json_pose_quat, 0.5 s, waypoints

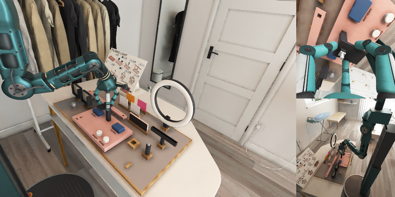R 360 -79 150, -3 0 -100, -100 -5 3, 45, tips 0 -28 151, 27 16 152, -28 16 152. Base. Camera 9 -659 595, 65 57 -51, 70 -70 11
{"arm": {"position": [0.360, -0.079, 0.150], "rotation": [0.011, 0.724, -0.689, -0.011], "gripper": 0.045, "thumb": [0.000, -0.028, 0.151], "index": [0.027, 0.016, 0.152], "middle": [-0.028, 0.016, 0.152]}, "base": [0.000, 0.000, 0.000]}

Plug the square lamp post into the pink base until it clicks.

{"arm": {"position": [0.360, -0.079, 0.139], "rotation": [0.010, 0.724, -0.689, -0.010], "gripper": 0.030, "thumb": [0.000, -0.019, 0.148], "index": [0.009, 0.010, 0.145], "middle": [-0.011, 0.009, 0.145]}}
